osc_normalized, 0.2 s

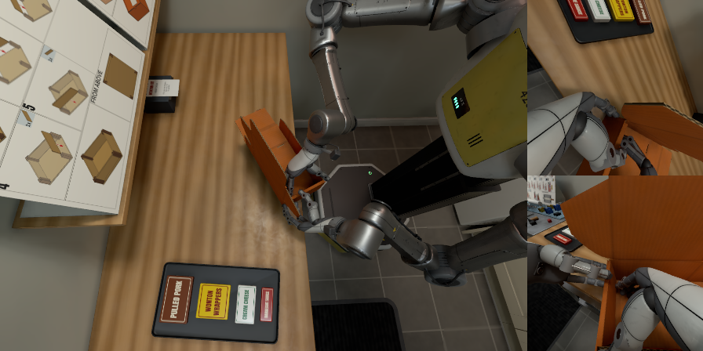R 476 75 46, -37 42 -83, 93 18 -32, 104, tips 8 -20 129, 25 116 133, 7 110 135, -12 111 131. L 523 123 82, 33 -91 -24, -46 -38 81, 65, tips 14 -24 133, 30 -98 135, 16 -113 134, -11 -86 131. Base. Camera 654 307 814, -4 -34 -94, -100 5 3

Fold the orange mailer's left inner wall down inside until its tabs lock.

[0.000, 0.000, 0.000, 0.000, 0.000, 0.000, -0.95, 0.000, 0.000, 0.000, 0.000, 0.000, 0.000, 0.000, 0.000, 0.000, 0.000, 0.000, 0.000, 0.036, 0.024, 0.000, 0.000, 0.000, 0.000, -0.01, 0.000, 0.034, 0.000, 0.003, -0.012, 0.000, -0.001, -0.013, 0.002, 0.000, 0.000, 0.000, 0.000, 0.000, 0.000]
